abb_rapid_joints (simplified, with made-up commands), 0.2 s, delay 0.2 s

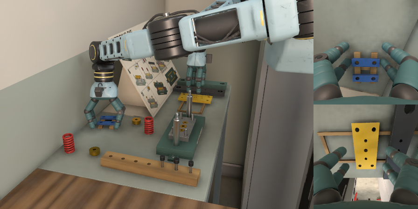R joints 84 64 -108 130 -107 75 -21, 345 -209 884, 0 0 -100, 0 -100 0, 69, tips 19 -43 132, 19 43 131, -19 42 131, -19 -43 131. L joints 75 -1 -96 34 -101 84 53, 575 95 840, -5 20 -98, 97 25 0, 59, tips 19 37 132, 19 -38 131, -19 -38 131, -19 38 131. Torso joints 727. Base. Camera 166 850 1273, 28 -87 -40, -95 -30 -1
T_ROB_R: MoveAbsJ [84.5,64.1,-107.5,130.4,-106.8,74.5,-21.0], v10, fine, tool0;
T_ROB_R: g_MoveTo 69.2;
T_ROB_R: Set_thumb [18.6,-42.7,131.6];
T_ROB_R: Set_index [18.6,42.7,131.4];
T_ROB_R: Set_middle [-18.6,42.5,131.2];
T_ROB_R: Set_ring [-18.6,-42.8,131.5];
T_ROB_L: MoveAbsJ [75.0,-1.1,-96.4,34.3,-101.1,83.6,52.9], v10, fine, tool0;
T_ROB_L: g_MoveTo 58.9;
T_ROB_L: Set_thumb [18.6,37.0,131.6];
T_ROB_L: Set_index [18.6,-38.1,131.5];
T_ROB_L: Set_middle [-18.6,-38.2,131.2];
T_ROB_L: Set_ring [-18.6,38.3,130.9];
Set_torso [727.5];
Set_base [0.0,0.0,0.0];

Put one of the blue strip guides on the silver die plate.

T_ROB_R: g_MoveTo 69.8;
T_ROB_R: Set_thumb [18.6,-42.9,131.6];
T_ROB_R: Set_index [18.6,42.6,131.4];
T_ROB_R: Set_middle [-18.6,42.8,131.2];
T_ROB_R: Set_ring [-18.6,-43.2,131.4];
T_ROB_L: g_MoveTo 48.1;
T_ROB_L: Set_thumb [18.6,31.9,131.5];
T_ROB_L: Set_index [18.6,-31.9,131.5];
T_ROB_L: Set_middle [-18.6,-34.0,131.2];
T_ROB_L: Set_ring [-18.6,33.6,130.9];
